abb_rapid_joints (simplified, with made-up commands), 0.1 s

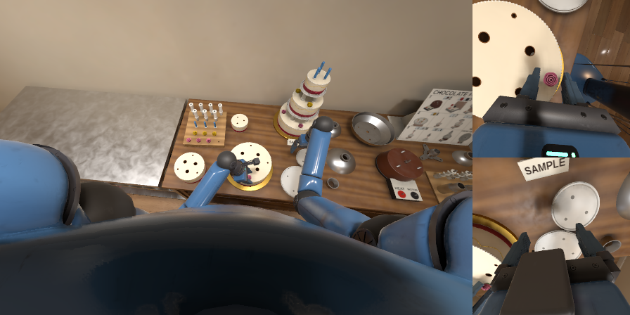R joints 11 15 93 0 -108 -11, 515 -300 110, 0 0 -100, 0 -100 0, 94. L joints -31 -10 118 20 -91 130, 339 -30 111, 5 -44 -90, -99 -11 0, 44. Torso joints 710. Base. Camera 91 6 854, 42 5 -90, 11 -99 0
T_ROB_R: MoveAbsJ [10.9,14.9,92.7,0.0,-107.6,-10.9], v10, fine, tool0;
T_ROB_R: g_MoveTo 94.0;
T_ROB_L: MoveAbsJ [-30.9,-9.8,117.5,20.4,-91.1,130.4], v10, fine, tool0;
T_ROB_L: g_MoveTo 43.6;
Set_torso [710.0];
Set_base [0.0,0.0,0.0];

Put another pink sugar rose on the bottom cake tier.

T_ROB_L: MoveAbsJ [-30.0,-9.4,118.1,20.7,-92.3,129.9], v40, fine, tool0;
Set_base [0.0,0.1,0.0];
